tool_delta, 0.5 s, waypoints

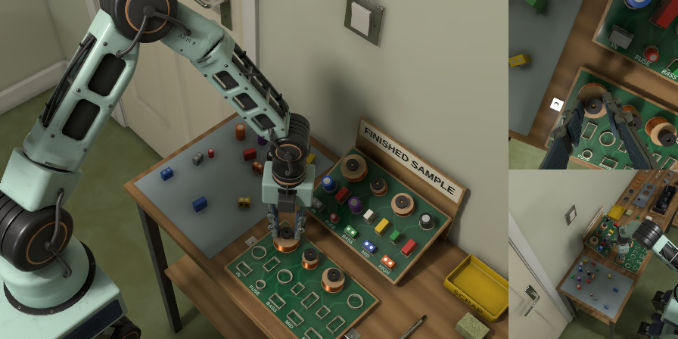R 53 1068 716, 0 100 0, 99 0 -12, 33. Base. Camera 1131, -1 77 63, 100 1 0

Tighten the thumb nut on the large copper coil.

R500500499500500366500 B500500500
